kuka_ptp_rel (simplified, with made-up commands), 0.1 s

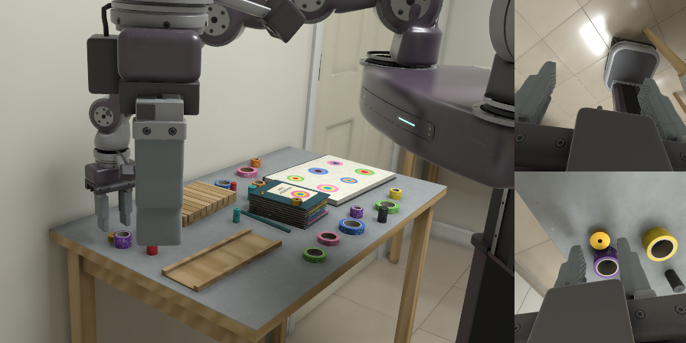R joints 16 90 6 44 0 40 42, 553 -333 42, -1 0 -100, -85 -53 1, 38. L joints 20 36 -3 100 0 47 -20, 466 339 361, 0 0 -100, 0 -100 0, 94. Torso joints 879. Base. Camera 467 727 515, -17 -93 -32, -98 16 6

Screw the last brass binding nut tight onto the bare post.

R: PTP_REL {A1 0.19, A2 1.03, A3 -0.44, A4 -0.96, A5 0.33, A6 0.36, A7 -0.24}
